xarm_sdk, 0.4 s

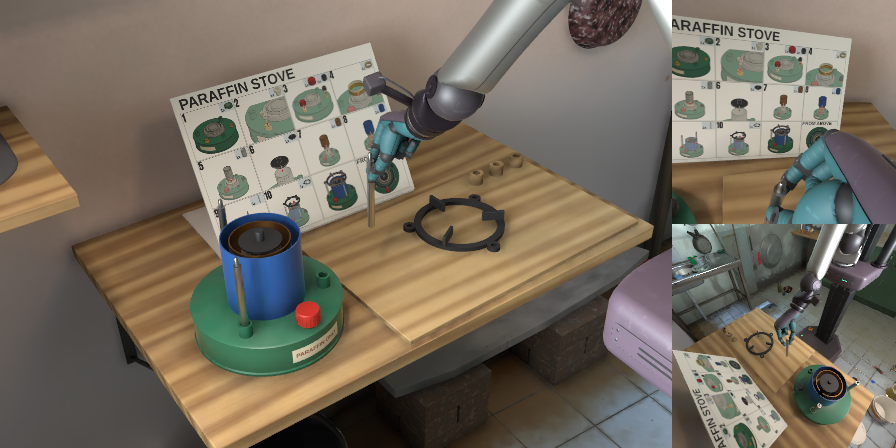R 639 148 210, 19 38 -91, 90 -44 1, 0, tips 15 36 124, 16 58 125, 7 45 62, -10 42 56, -22 41 51. Base. Camera -318 747 868, 73 -40 -56, -51 -86 -4
arm.set_servo_cartesian([638.6, 147.8, 209.8, 179.6, -25.0, 64.2])
arm.set_gripper_position(2)
arm.move_thumb(15.1, 36.3, 124.0)
arm.move_index(16.4, 57.9, 125.4)
arm.move_middle(6.5, 45.0, 62.3)
arm.move_ring(-10.2, 42.5, 55.8)
arm.move_little(-21.8, 41.4, 51.0)
base.move(0.0, 0.0, 0.0)

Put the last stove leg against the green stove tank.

arm.set_servo_cartesian([606.0, 248.2, 213.7, 179.7, -25.1, 72.6])
arm.set_gripper_position(0)
arm.move_thumb(16.8, 48.1, 120.0)
arm.move_index(17.8, 46.3, 121.5)
arm.move_middle(6.5, 45.0, 62.1)
arm.move_ring(-10.5, 42.4, 55.8)
arm.move_little(-21.1, 40.5, 51.9)
